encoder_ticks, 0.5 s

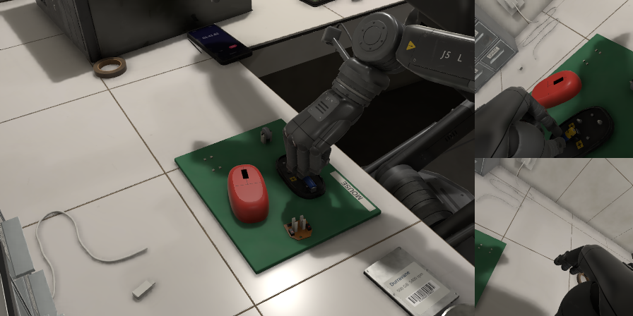R joints 119 17 -84 113 -105 97 -86, 436 20 1000, 0 0 -100, 100 0 0, 96, tips 15 -12 123, 21 106 124, 4 106 125, -13 107 122, -28 104 102. L joints 93 71 -98 136 41 -75 82, 426 266 801, 0 2 -100, -99 -14 -1, 0, tips 15 -39 125, 16 -55 126, 6 -44 74, -10 -40 65, -21 -39 59. Torso joints 188. Camera 681 812 1339, -19 -74 -65, -96 29 -4
3399,2236,1096,3331,858,3157,1074,96,15,-12,123,21,106,124,4,106,125,-13,107,122,-28,104,102,3104,2854,931,3596,2513,1197,2979,0,15,-39,125,16,-55,126,6,-44,74,-10,-40,65,-21,-39,59,188

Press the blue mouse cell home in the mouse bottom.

3399,2236,1096,3331,857,3157,1073,96,15,-12,123,21,106,124,4,106,125,-13,107,122,-28,104,102,3104,2861,933,3594,2518,1215,2972,0,15,-45,124,17,-49,124,6,-44,71,-10,-40,63,-20,-39,56,188
